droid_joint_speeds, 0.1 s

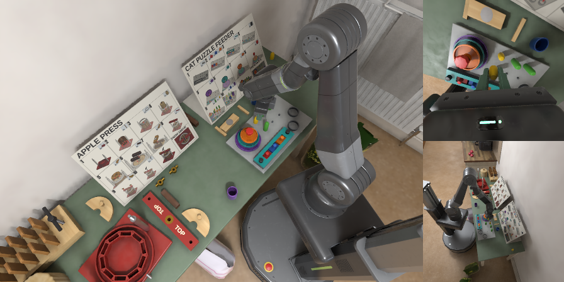R joints -17 37 108 1 35 -34, 447 56 119, 0 1 -100, 78 -63 -1, 19. Torso joints 434. Base. Camera -38 448 1068, 43 -15 -89, -39 -92 -3

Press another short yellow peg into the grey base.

[0.48, 0.22, 0.10, 0.00, -0.32, -0.48, 1.00, 0.000, 0.000, 0.000, 0.00]
